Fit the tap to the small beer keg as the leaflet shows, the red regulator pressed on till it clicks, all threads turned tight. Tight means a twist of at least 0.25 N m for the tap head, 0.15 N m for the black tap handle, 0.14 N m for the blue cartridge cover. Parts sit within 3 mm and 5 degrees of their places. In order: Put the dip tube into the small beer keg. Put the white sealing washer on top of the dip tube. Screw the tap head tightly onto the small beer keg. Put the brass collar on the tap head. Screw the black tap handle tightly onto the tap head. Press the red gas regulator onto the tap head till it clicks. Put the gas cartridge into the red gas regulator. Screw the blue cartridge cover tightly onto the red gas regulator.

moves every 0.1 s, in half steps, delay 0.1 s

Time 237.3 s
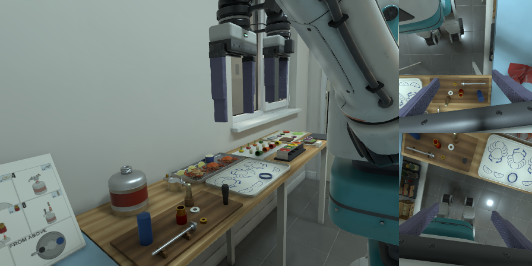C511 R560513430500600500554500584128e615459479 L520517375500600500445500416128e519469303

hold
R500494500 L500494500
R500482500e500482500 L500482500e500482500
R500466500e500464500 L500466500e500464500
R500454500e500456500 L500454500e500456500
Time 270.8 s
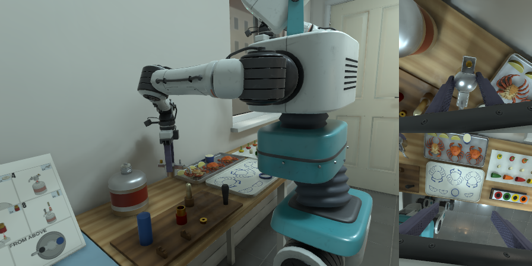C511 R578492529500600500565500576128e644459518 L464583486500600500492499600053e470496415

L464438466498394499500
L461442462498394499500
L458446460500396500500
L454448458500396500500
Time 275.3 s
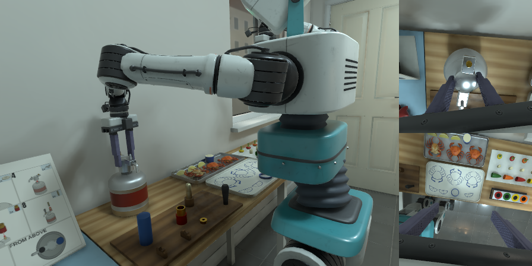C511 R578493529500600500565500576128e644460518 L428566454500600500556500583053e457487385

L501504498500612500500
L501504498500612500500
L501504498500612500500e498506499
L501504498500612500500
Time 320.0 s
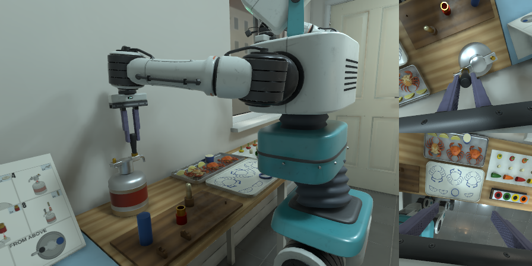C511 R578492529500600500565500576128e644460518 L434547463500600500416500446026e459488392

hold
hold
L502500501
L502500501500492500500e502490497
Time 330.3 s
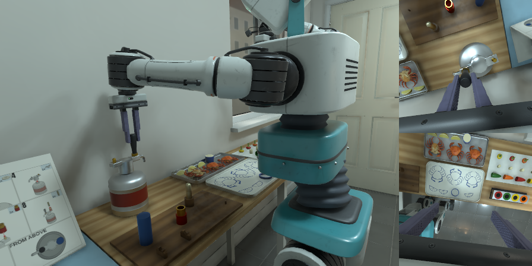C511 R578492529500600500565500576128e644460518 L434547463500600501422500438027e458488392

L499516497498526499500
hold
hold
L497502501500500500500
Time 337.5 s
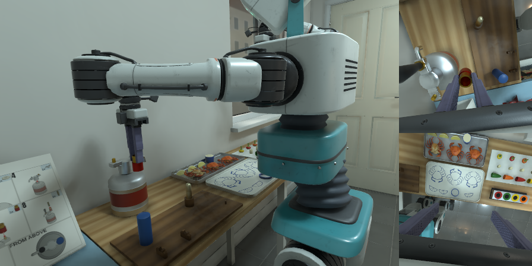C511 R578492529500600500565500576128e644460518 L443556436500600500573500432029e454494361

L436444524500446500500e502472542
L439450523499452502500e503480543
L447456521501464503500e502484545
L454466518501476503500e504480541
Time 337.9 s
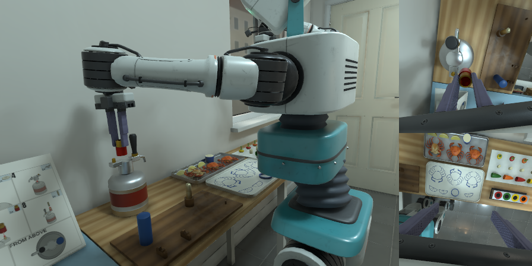C511 R578492529500600500565500576128e644460518 L429544442501600500594499465029e455488371

L463480513499486502500e507490529
L475492509499494502500e503496523
L486500504
hold
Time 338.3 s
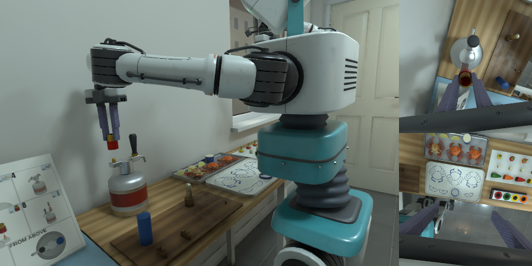C511 R578492529500600500565500576128e644460518 L422541444501600499597499474029e456486379

hold
hold
L500512500502500501500
L498526499
L498532499
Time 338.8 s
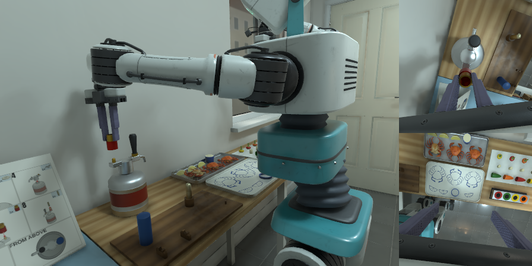C511 R578492529500600500565500576128e644460518 L422542445500600500597500474029e456486378

L500528500
L500522500
L500520500
L500518500
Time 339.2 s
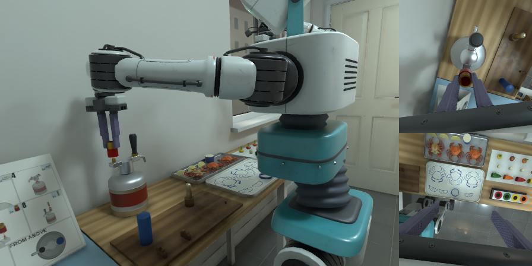C511 R578492529500600500565500576128e644460518 L421548444500600500597500474029e455489377

L500516500
L500516500
L501514498
L500508500
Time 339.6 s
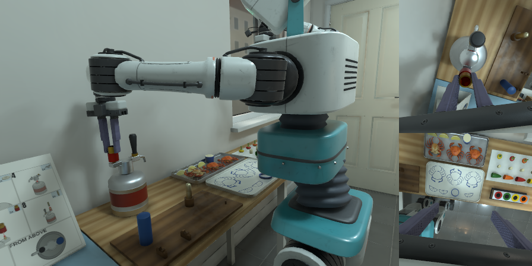C511 R578492529500600500565500576128e644460518 L421552444500600500597500474029e455491377

hold
hold
hold
L500506500
L500510500
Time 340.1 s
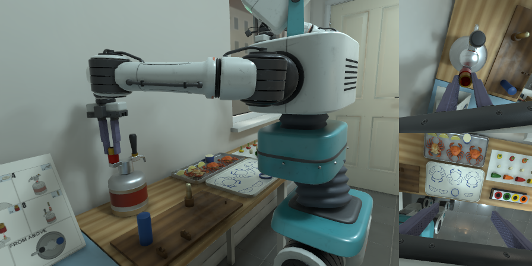C511 R578492529500600500565500576128e644460518 L421553444500600500597500474029e455491377

L500516500
L500520500
L500524500
L500530500
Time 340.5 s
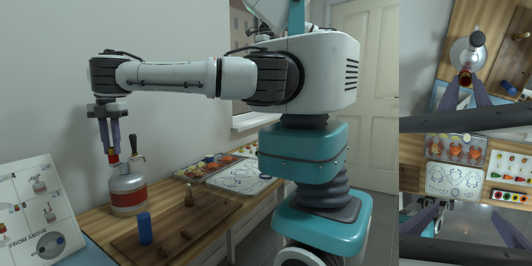C511 R578492529500600500565500576128e644460518 L421553444499600501597501474029e455491377

L500534500
L498538499
L498544499
L498548499
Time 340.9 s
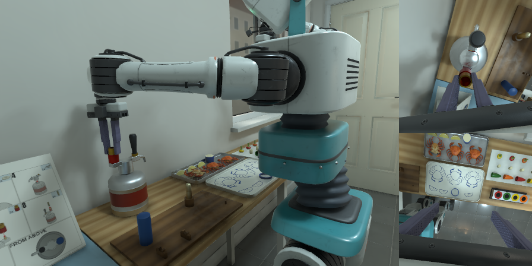C511 R579492529499600500565500576128e644460518 L421553444499600501597501474029e455492377

L500552500
L495504502500500500500
hold
hold
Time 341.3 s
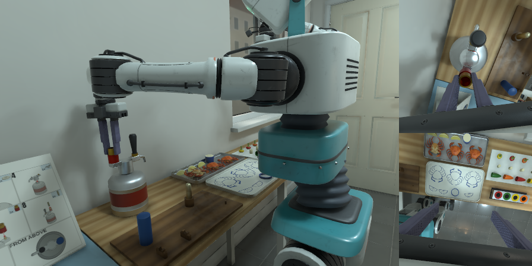C511 R578493529500600500565500576128e644460518 L421553444500600501597500474029e455492377

hold
hold
hold
L498500503
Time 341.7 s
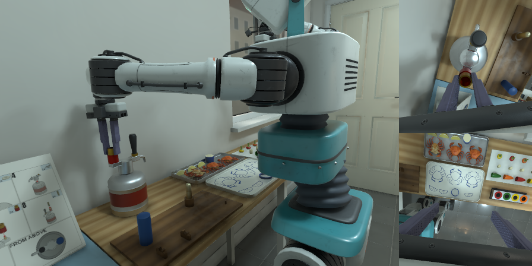C511 R578492529500600500565500576128e644460518 L421553444500600501597500474029e455492377

L498496503
hold
hold
L499496502
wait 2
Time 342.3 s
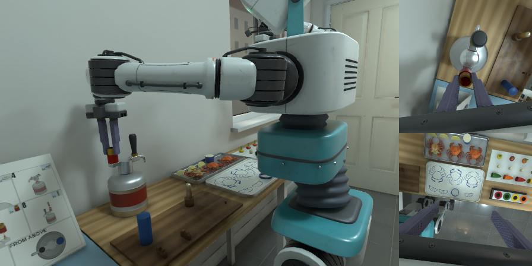C511 R578492529500600500565500576128e644460518 L421553444500600501597500474029e455492377

L499496502500500500518
hold
hold
hold
R500502500 L500490500
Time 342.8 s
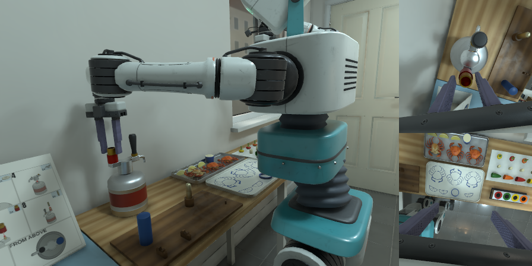C511 R578492529500600500565500576128e644460518 L421552445500600501597501474047e455491377

L500466500
L522456501
L558464503500502500500
L584486506500506500497
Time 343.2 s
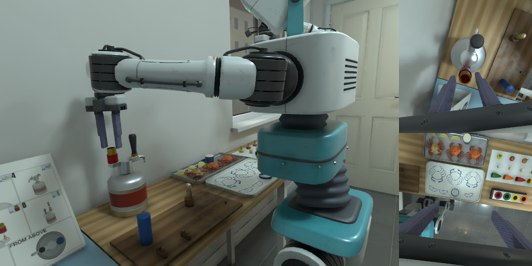C511 R578493529500600500565500576128e644460518 L422546445500600501597501474047e455489377

L596510508498508499500
L597534506499508497500
L595550507499508497500
L588560506499510497500
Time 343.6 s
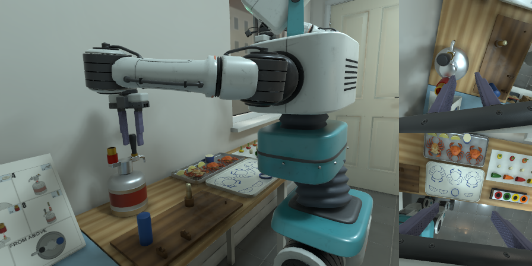C511 R578493529500600500565500576128e644460518 L443548446499600501595501469044e455490372

L586566507499510497500
L584568506499508497500
L581568506501510498500
L577566506501510498500e501520519
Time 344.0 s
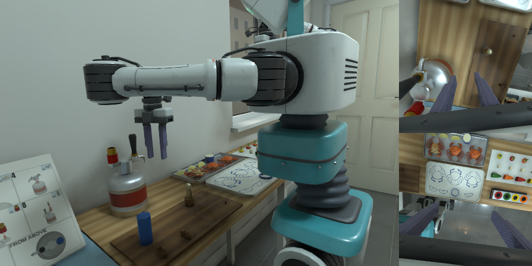C511 R578493529500600500565500576128e644460518 L462562447500600500593500463044e454496373

L572560506500508500500e502518524
L563552506500506500500
L554544502501504498500
L542534503
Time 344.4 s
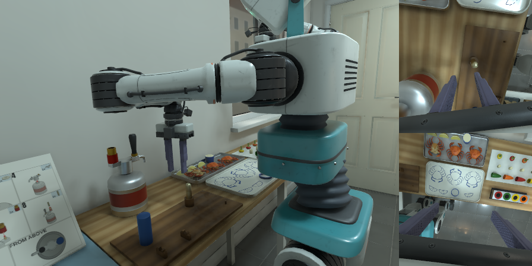C511 R578493529500600500565500576128e644460518 L478575449499600500590501457044e455501378

L529524502500502500500
L518514501
L506506501
hold
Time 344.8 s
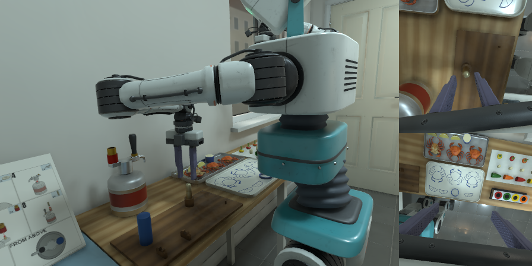C511 R578493529500600500565500576128e644460518 L485581449500600500590500456044e455504381

hold
hold
L501520498
L501542498499500497500
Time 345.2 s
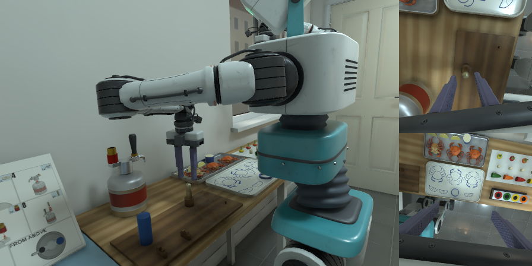C511 R578493529500600500565500576128e644460518 L485582449500600500590500456044e455504381

L501548498
L500544500
L502536501
L502528501
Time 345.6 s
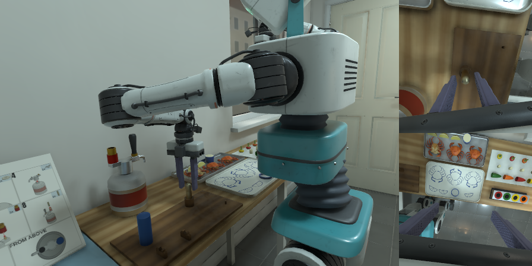C511 R578493529500600500565500576128e644460518 L485592449501600500590499456044e456509381

L498516499
L498504499
hold
L500500500500500500460
L500500500500500500460
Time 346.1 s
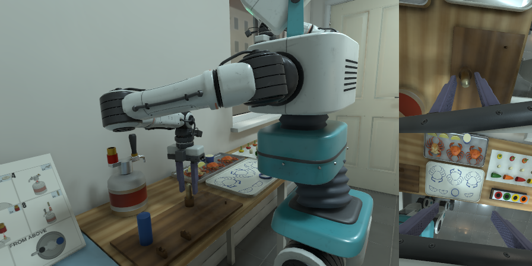C511 R578493529500600500565500576128e644460518 L485595449501600500590499455044e456511381

L500500500500500500460
hold
hold
L500500500500500500473
hold
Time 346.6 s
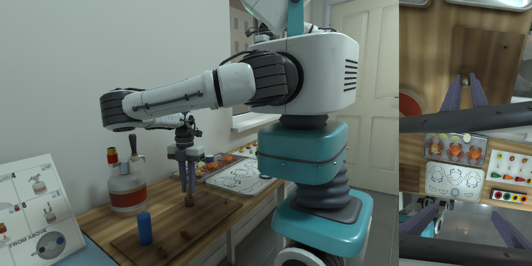C511 R578493529500600500565500576128e644460518 L485595449501600500590499455020e456511381

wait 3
L500476500
L500448500
L493424501500494500500
L482412499500486500500
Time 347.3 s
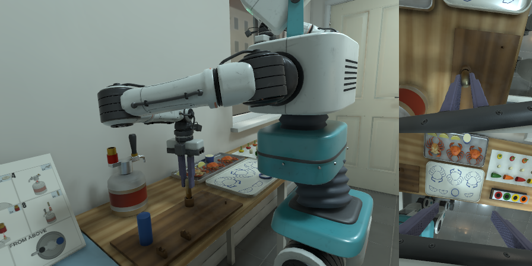C511 R578493529500600500565500576128e644460518 L485587449501600500590499456020e456508381

L465412497500470500500
L452416496499454502500
L443422496497446501500
L438428495498444499500e498460478
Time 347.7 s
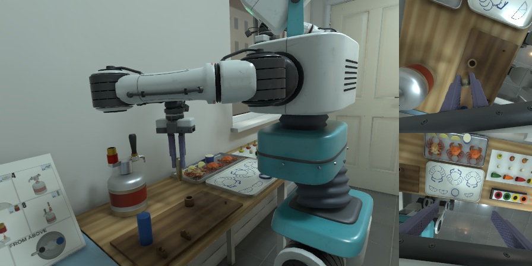C511 R578493529500600500565500576128e644460518 L476567448500600500598500482020e454499377

L437430497500446500500
L436430496499446502500
L437430494499446502500
L436430496501446503500
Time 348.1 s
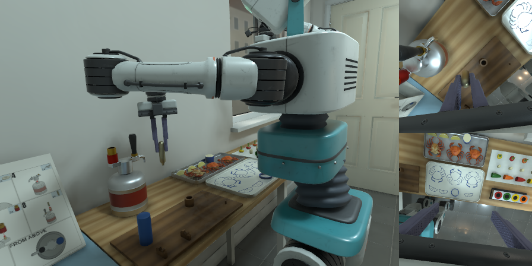C511 R578493529500600500565500576128e644460518 L462552447501600500597499525020e454491373

L434432495499444502500
L432434494500444500500
L427440496500446500500
L422448496499448502500
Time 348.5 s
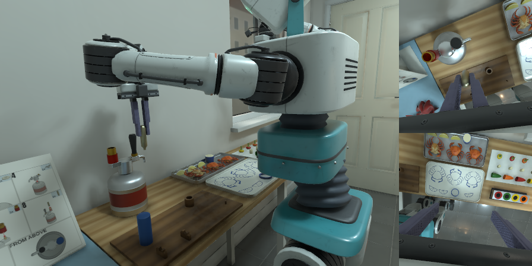C511 R578493529500600500565500576128e644460518 L447536446501600500578499563020e455485373

L422462496499450502500
L425474495499454502500
L431482496499464502500
L440488496501476503500
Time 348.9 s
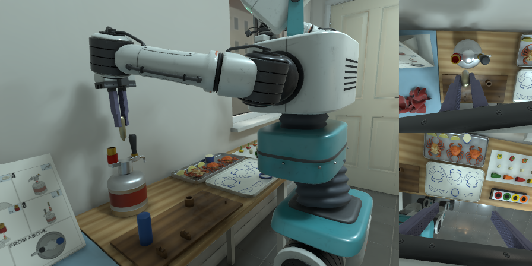C511 R578493529500600500565500576128e644460518 L430529445501600500549500587020e456481377

L454496497501488503500
L467498498
L483500497499500502500
L496500500
